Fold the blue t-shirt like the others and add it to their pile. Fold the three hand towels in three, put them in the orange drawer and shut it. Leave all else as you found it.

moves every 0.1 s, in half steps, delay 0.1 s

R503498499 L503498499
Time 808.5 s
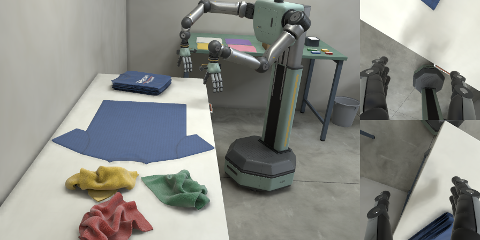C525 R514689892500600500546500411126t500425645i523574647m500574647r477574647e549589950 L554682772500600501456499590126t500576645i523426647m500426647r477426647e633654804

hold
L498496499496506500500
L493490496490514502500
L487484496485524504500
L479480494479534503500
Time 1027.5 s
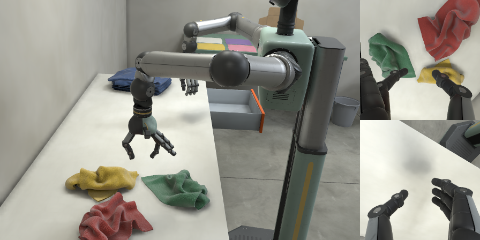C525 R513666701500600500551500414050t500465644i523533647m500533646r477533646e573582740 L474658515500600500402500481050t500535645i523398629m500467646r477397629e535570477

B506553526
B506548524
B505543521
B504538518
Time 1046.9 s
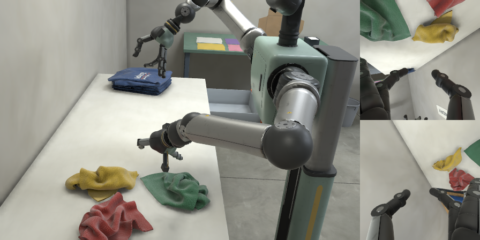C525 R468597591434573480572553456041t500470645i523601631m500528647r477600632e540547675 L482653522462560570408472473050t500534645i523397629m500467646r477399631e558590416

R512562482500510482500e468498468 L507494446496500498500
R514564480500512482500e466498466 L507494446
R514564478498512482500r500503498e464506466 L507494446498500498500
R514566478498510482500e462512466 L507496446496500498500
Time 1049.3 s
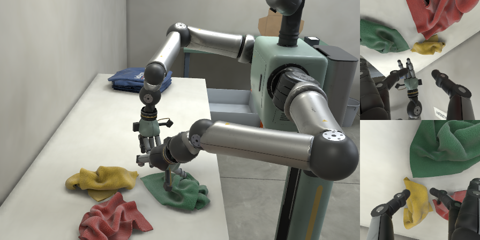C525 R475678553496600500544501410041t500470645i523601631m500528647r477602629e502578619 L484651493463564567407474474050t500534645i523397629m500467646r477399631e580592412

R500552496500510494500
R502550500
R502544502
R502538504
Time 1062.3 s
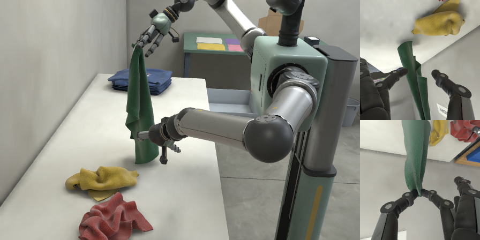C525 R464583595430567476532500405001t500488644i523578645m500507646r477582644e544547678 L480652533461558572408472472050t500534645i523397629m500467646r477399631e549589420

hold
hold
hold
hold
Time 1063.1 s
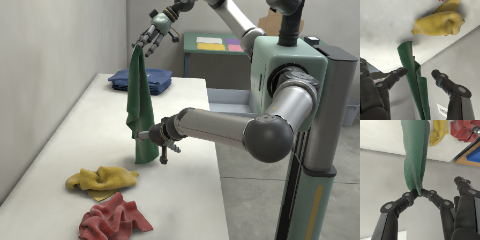C525 R464583595430567476532500405001t500488644i523578645m500507646r477582644e544547678 L480652533461558572408472472050t500534645i523397629m500467646r477399631e549589420

hold
hold
hold
R502498502502496502500 L502498504502500500500
R502498502502490502500 L500498508504500500500
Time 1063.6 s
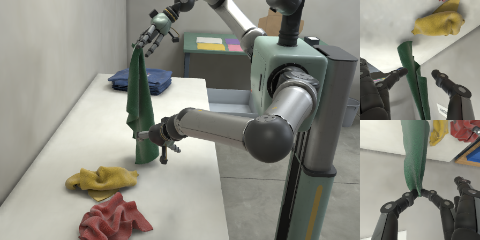C525 R464583595430567476533500405001t500488644i523578645m500507646r477582644e544547678 L480651533461558572408472472050t500534645i523397629m500467646r477399631e549589420

R502498502502484502500 L498498512504500500500
R502498502504480504500 L498496516506502500500
R502496504506474506500 L496496518508502500500
R502496504506472506500 L496496520508502500500
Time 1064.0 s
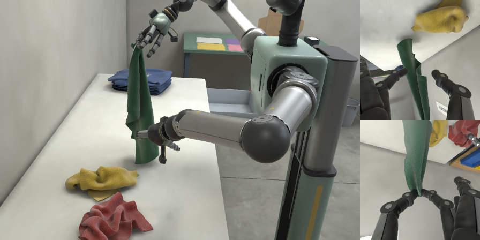C525 R464583595432566469544504410001t500488644i523578645m500507646r477582644e545550681 L479651536461555574408473472050t500534645i523397629m500467646r477399631e548589421

R502498502506470506500 L496496522508502500500
R502498502506468506500 L494496522508502500500
R502498502506470506500 L494496520508502500500
R502496502506470506500 L496496520508504500500
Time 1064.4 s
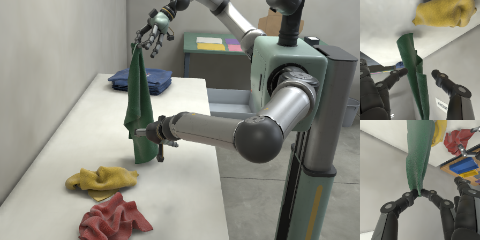C525 R464583595438565456565511425001t500488644i523578645m500507646r477582644e548557686 L478650541463550578407476472050t500534645i523397629m500467646r477399631e544591423

R502496502506470506500 L496498520508504500500
R502496502506470506500e506506506 L494496520508502500500
R502496502506470506500 L494496520508502500500
R502496500506470506500 L496496520508502500500e480502512
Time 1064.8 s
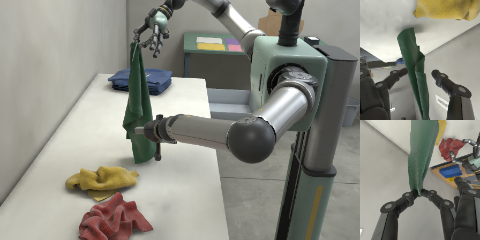C525 R464583595445565447578517440001t500488644i523578645m500507646r477582644e549558687 L476650545465546582407478472050t500534645i523397629m500467646r477399631e541592424

R502498500506470506500 L496496520510502500500
R500498500506470506500 L496496520510502500500
R500498502506474504500 L496498516508502500500
R502496500506476504500 L496496514506502502500
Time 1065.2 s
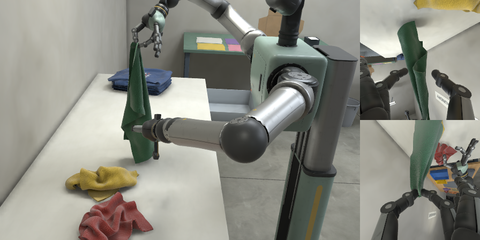C525 R464582595456566439589523461001t500489644i523578645m500507646r477582644e549560688 L475649550467540585406480473050t500534645i523397629m500467646r477399631e537594427

R502496500504482504500 L498498512
R502498500502488502500 L500498508504500500500
R504498500 L502498504
hold
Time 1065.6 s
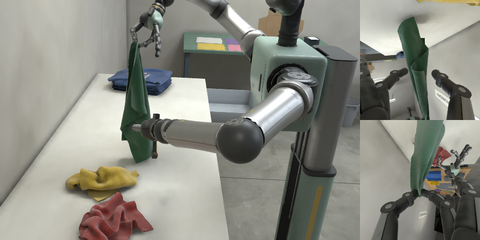C525 R464582595462567436592525471001t500489644i523578645m500507646r477582644e548559687 L474649552467538587406481472050t500534645i523397629m500467646r477399631e536595428

hold
hold
hold
hold
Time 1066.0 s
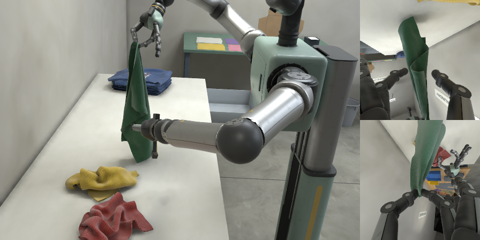C525 R464582595462567436592525471001t500489644i523578645m500507646r477582644e548559687 L474649552467538587406481472050t500534645i523397629m500467646r477399631e536595428

hold
hold
hold
hold
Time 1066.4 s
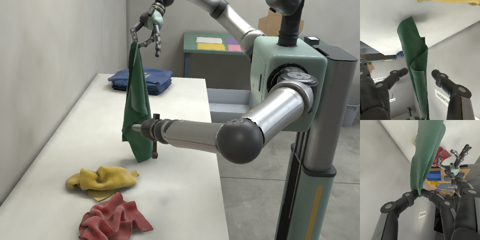C525 R464582595462567436592525470001t500489644i523578645m500507646r477582644e548559687 L474649552467538587406481472050t500534645i523397629m500467646r477399631e536595428

hold
hold
hold
L502498500
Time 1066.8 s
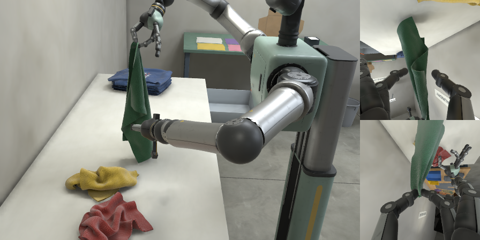C525 R464582595462567436592525470001t500489644i523578645m500507646r477582644e548559687 L474649552467538587406481472050t500534645i523397629m500467646r477399631e536595428

hold
hold
hold
hold
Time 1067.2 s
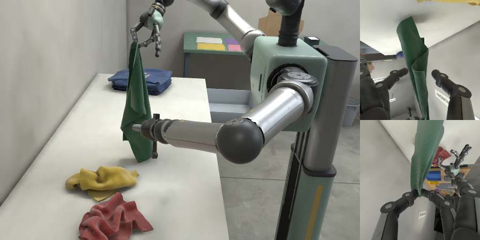C525 R464582595462567436592525470001t500489644i523578645m500507646r477582644e548559687 L474649552467538587406481472050t500534645i523397629m500467646r477399631e536595428

hold
hold
hold
hold
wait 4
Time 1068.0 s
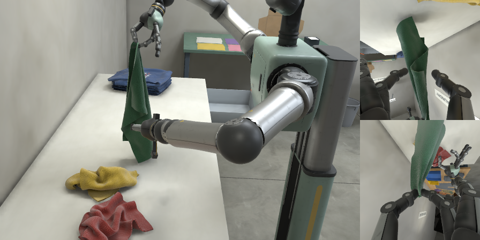C525 R464582595462567436592525470001t500489644i523578645m500507646r477582644e548559687 L474649552467538587406481472050t500534645i523397629m500467646r477399631e536595428

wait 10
L500496506502502500500t500503500m500498500
L498492512502504498500t500506500m500495500
L494490522504504494500t500508500m500492500
L492488528506504494500
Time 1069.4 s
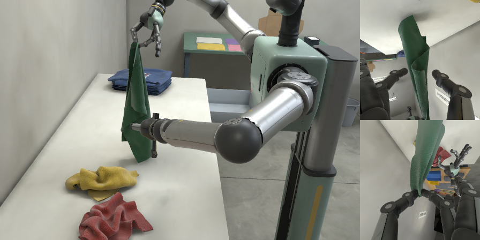C525 R464582595462567436592525470001t500489644i523578645m500507646r477582644e548559687 L474649554469537587405482474053t500536645i523397629m500465646r477399631e535595429

L492486532508506494500
L490486532508506494500
L492486534508508492500
L492484532508506492500
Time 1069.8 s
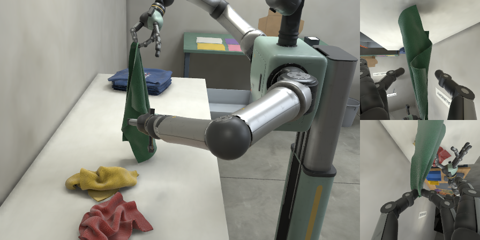C525 R464582595462567436592525470001t500489644i523578645m500507646r477582644e548559687 L472646560474534590403488477065t500542645i523397629m500459646r477399631e529596433

L490484532508506494500e472500526
L492486532508506494500e470500530
L490486532508506494500
L492488530508506494500
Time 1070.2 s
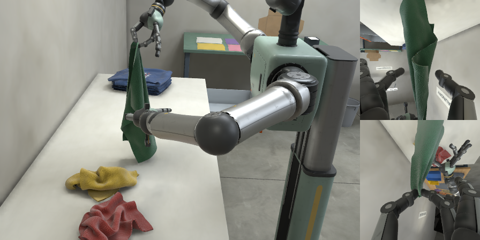C525 R464582595462567436592525470001t500489644i523578645m500507646r477582644e548559687 L470643568480530593402495481065t500542645i523397629m500459646r477399631e524596438

L494488524506504494500
L498490516504504496500
L500494506
L502498500502500500500
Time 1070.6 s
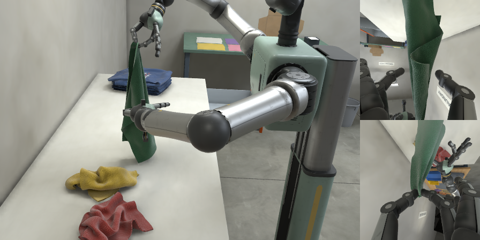C525 R464582595462567436592525470001t500489644i523578645m500507646r477582644e548559687 L468641573485527595401500485065t500542645i523397629m500459646r477399631e520597443

hold
hold
hold
hold
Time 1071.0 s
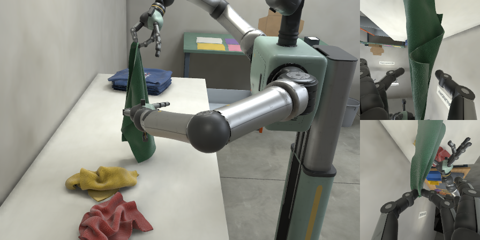C525 R464582595462567436592525470001t500489644i523578645m500507646r477582644e548559687 L468641573485526595401500485065t500542645i523397629m500459646r477399631e520597443

hold
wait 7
L502498500500504500500
L500500502500510500500
L496500502500516500500
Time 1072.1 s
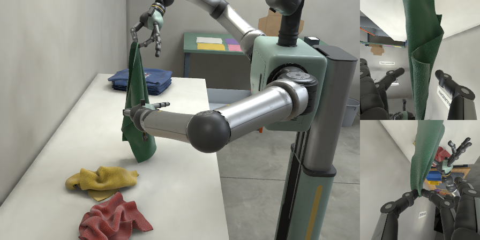C525 R464582595462567436592525470001t500489644i523578645m500507646r477582644e548559687 L468641574486526596401500486065t500542645i523397629m500459646r477399631e520597443

L494500502500520500500
L496500504500524500500
L496502506500528500500
L496502504500528500500
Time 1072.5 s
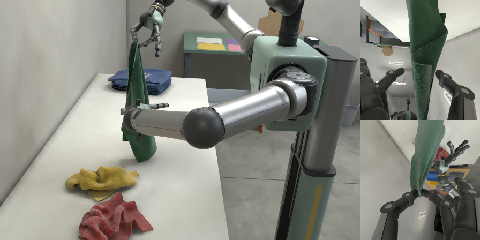C525 R464582595462567436592525470001t500489644i523578645m500507646r477582644e548559687 L467641574500526597400500500065t500542645i523397629m500459646r477399631e517597447

L496500504500528500500
L498498504500528500500
L498498504500528500500
L498500506500528500500
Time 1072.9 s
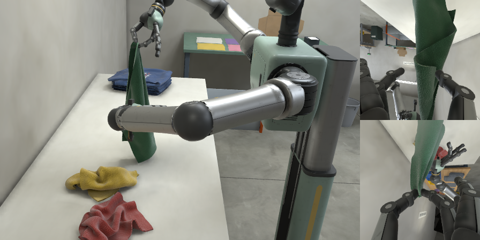C525 R464582595462567436592525470001t500489644i523578645m500507646r477582644e548559687 L467642575521526594402500522065t500542645i523397629m500459646r477399631e511596456

L498500506500528500500
L500500506500528500500
L502500506500528500500
L504500506500526502500
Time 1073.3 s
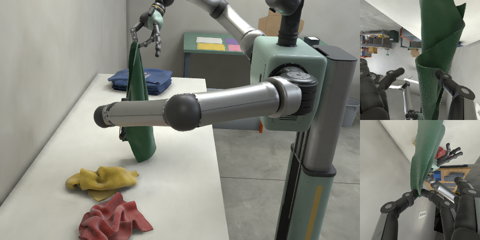C525 R464582595462567436592525470001t500489644i523578645m500507646r477582644e548559687 L466642577541526588409500542065t500542645i523397629m500459646r477399631e505595467

L504498504500522502500
L504496504500518500500
L504498502500512500500
L504500500500506500500
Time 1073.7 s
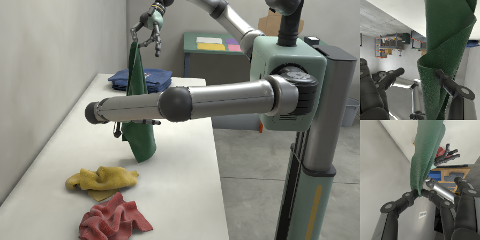C525 R464582595462567436592525470001t500489644i523578645m500507646r477582644e548559687 L467642578555526579418500557065t500542645i523397629m500459646r477399631e502595478

hold
hold
hold
hold
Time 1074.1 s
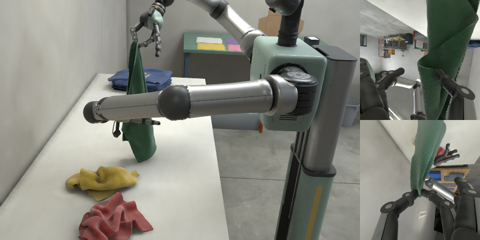C525 R464582595462567436592525470001t500489644i523578645m500507646r477582644e548559687 L467643578557526578419500559065t500542645i523397629m500459646r477399631e502595480

hold
L502498496
hold
hold
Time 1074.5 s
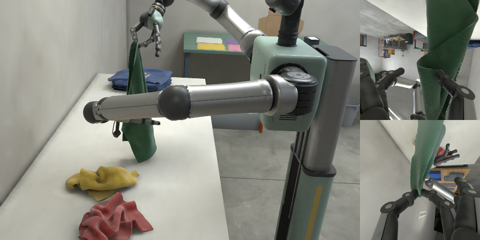C525 R464582595462567436592525470001t500489644i523578645m500507646r477582644e548559687 L467643578557526578419500559065t500542645i523397629m500459646r477399631e502595480

hold
R502498498502494502500 L502496496t500496500m500504500r500498498
R502496498502490502500 L502494494500498500500t500495500m500505500
R502496498500484500500 L500492492500496500500
R502496498500480500500 L500490492500496500500t500495500m500505500r500498498
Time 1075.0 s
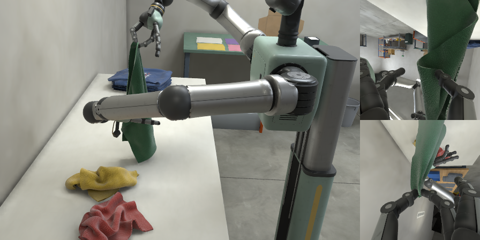C525 R464582596463567435593526474001t500489644i523578645m500507646r477582644e547559687 L467642577556526578419500558061t500540645i523397629m500461646r477399631e502594480

R502494498500474500500 L500490492500496500500t500495500m500505500
R502494498500470500500 L500490492500496500500t500497500m500505500r500498498
R500496498500468500500 L500492494t500488498i500504503m500517497r500501500
R498496498500466500500 L500494494500498500500t500498500i500501500m500501500r500498498
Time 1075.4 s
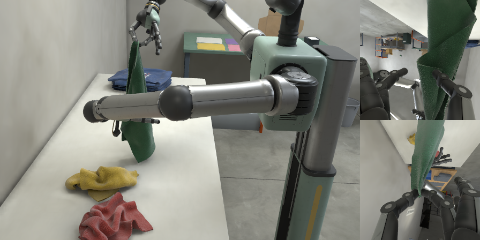C525 R464581596476567429596525492001t500489644i523578645m500507646r477582644e544558684 L466641576554526580417500556051t500535645i523397629m500467646r477400631e502593477

R500494496500466500500 L500496496i500499499r500496496
R500496496500466500500 Lr500497498
R502496496500466502500
R502494498500466502500 Lr500496496
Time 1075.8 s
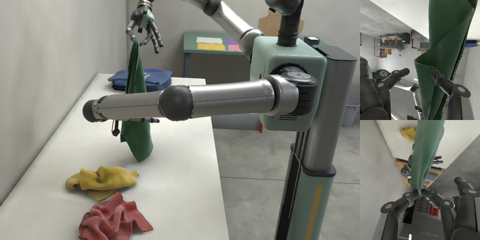C525 R463581595498567426595525520001t500489644i523578645m500508646r477582644e537552676 L465640576553526580417501555046t500533645i523397629m500469646r477401632e502593476

R500494498500466500500m500463474 Lt500501500r500497497
R500496496500466500500
R500496494500466502500
R500496494500466502500
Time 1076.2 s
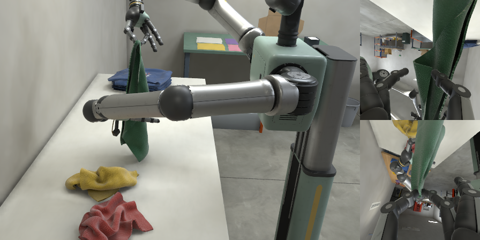C525 R463580596514567427588525540001t500490643i523578645m500508646r477582644e533545666 L465640576553526580417501555047t500533645i523397629m500468646r477398629e502593476

R502494496502466502500
R502494496502466502500
R502496496500468500500e475490440
R502498498500468500500
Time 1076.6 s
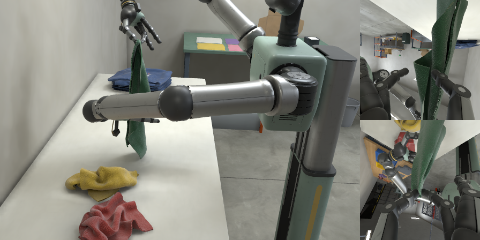C525 R463580595532567433575526561000t500490643i523578645m500508646r477582644e529536649 L465640576553526580417500555048t500533645i523397629m500468646r477397629e502593476

R502500500500472500500e476510464
R504500498500476500500 L504498500
R504498500500482500500e480516482
R504498498500488500500
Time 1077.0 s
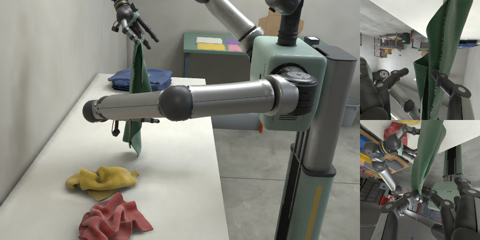C525 R463580595545567441560526575000t500490643i523578645m500508646r477582644e525536642 L465640576553526580417501555048t500533645i523397629m500468646r477397629e502593476

hold
hold
hold
hold
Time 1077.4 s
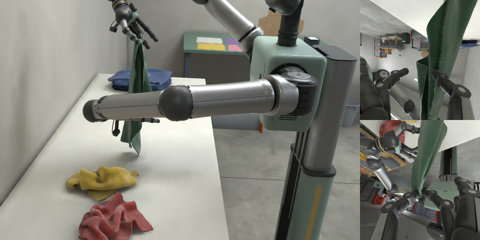C525 R463580595549567444556525579000t500490643i523578645m500508647r477582644e524537641 L465640576553526580417500555048t500533645i523397629m500468646r477397629e503593476

hold
R504498498
hold
R504498498
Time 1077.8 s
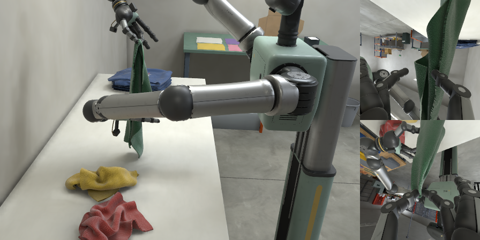C525 R463580595548567444556525579000t500490643i523578645m500508647r477582644e524537641 L465640576553526580417500555048t500533645i523397629m500468646r477397629e503593476

hold
hold
hold
hold
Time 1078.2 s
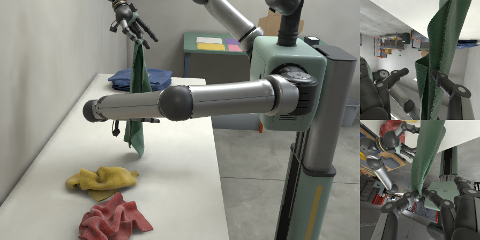C525 R463580595548567444556525578000t500490643i523578645m500508647r477582644e524537641 L465640576553526580417500555048t500533645i523397629m500468646r477397629e503593476

hold
hold
hold
hold
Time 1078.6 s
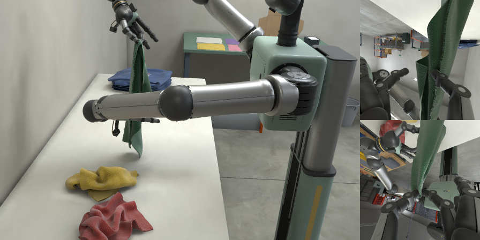C525 R463580595548567443556525578000t500490643i523578645m500508647r477582644e524537641 L465640576553526580417500555048t500533645i523397629m500468646r477397629e503593476

hold
hold
hold
hold
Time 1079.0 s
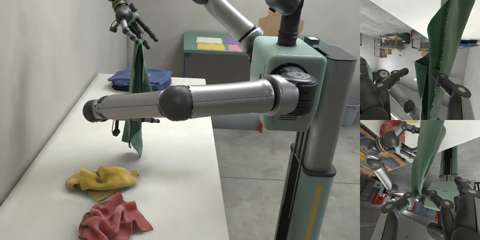C525 R463580595548567444556525578000t500490643i523578645m500508647r477582644e524537641 L465640576553526580417500555048t500533645i523397629m500468646r477397629e503593476

hold
hold
hold
hold
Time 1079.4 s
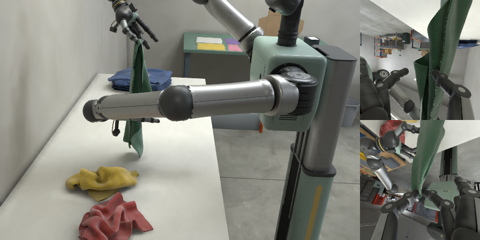C525 R463580595548567444556525578000t500490643i523578645m500508647r477582644e524537641 L465640576553526580417500555048t500533645i523397629m500468646r477397629e503593476

hold
hold
hold
hold
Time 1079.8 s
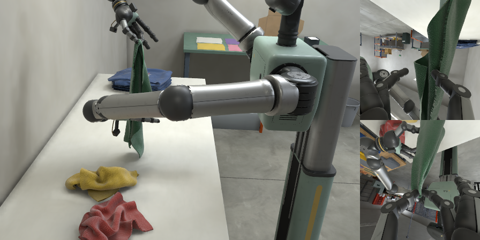C525 R463580595548567444556525578000t500490643i523578645m500508647r477582644e524537641 L465640576553526580417500555048t500533645i523397629m500468646r477397629e503593476

hold
hold
hold
hold
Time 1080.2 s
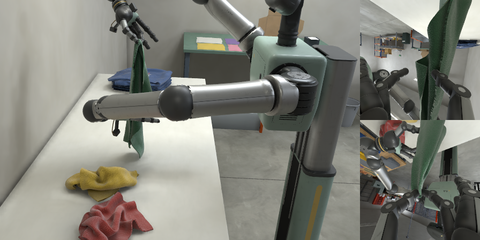C525 R463580595548567444556525578000t500490643i523578645m500508647r477582644e524537641 L465640576553526580417500555048t500533645i523397629m500468646r477397629e503593476

hold
hold
L504498498500498498500t500499500m500501500
L504498496500496494500t500495500m500504500
L506500492502492488500
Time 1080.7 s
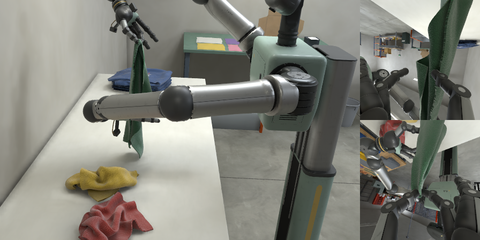C525 R463580595548567443556525578000t500490643i523578645m500508647r477582644e524537641 L466640576553526581416502554047t500533645i523397629m500468646r477397629e503593476

L508500490502492486500t500495500m500504500
L508500490502490482500t500495500m500504500
L508500490502488478500t500495500m500504500
L510502488502486474500m500504500
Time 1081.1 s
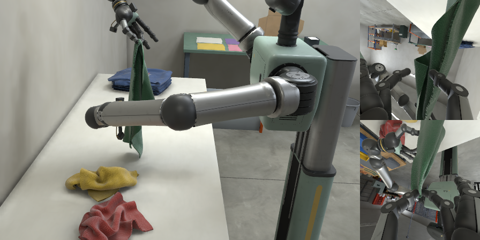C525 R463580595548567443556525578000t500490643i523578645m500508647r477582644e524537641 L467640574549517585413514548036t500527645i523397629m500474646r477397629e505599470

L510500486502484472500t500494498i500502502m500509498r500501501
L510500488504484470500t500499500i500500501m500501500r500500501
L510502490504484470500t500497500m500503500
L510502492502482470500t500501501m500498501
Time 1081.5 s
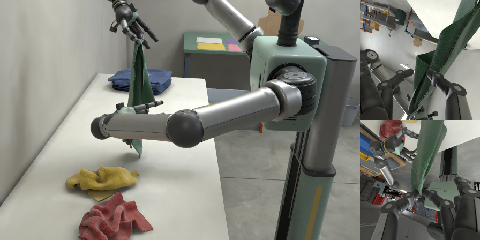C525 R463580595548567443556525578000t500490643i523578645m500508647r477582644e524537641 L468640571542507590413530539027t500524644i523397629m500479646r477397629e508605464

L510500492502482470500
L510502492504482470500r500499499
L508502494504484470500
L508502496502484470500
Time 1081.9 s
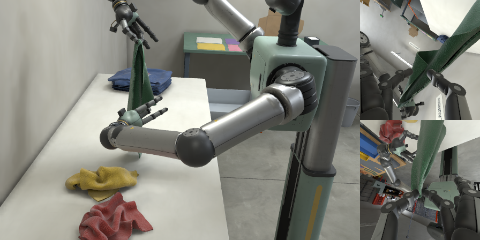C525 R463580595548567443557525578000t500490643i523578645m500508647r477582644e524537641 L469641570530498595417549528029t500524645i523398630m500477646r477399631e515615456

L506500498504484470500
L506502500508486470500r500498498
L508502502514490470500
L508502506518494472500e522548508
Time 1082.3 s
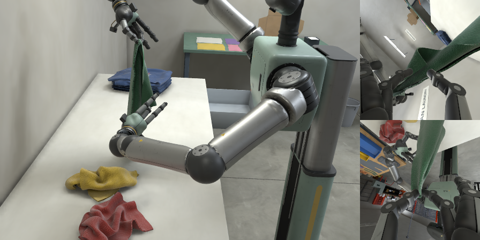C525 R463580595548567444557525578000t500490643i523578645m500508647r477582644e524537641 L469641570519488598428566522029t500524645i523398630m500477646r477399631e521624451

L508504506518494472500
L508504508518494472500
L510502508520494470500
L512502510520494472500
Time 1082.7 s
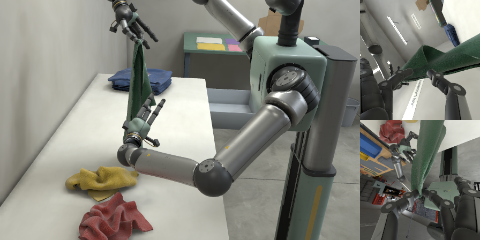C525 R463580595548567444557525578000t500490643i523578645m500508647r477582644e524537641 L470641571510472596443577528029t500524645i523398630m500477646r477399631e527635453

L512502510520494472500
L512502514520494472500
L510502514520494472500
L510502516520496472500
